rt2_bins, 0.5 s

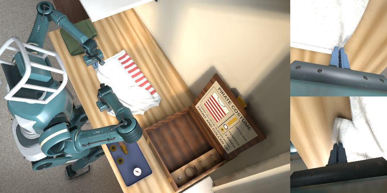R 314 -80 15, 0 -1 -100, 100 7 0, 2. L 362 219 15, 1 0 -100, -100 -7 -1, 4. Base. Camera 180 -614 1284, 25 36 -90, 88 -48 5

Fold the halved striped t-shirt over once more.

0 123 127 135 128 128 128 255 125 127 133 128 128 128 255 128 128 128
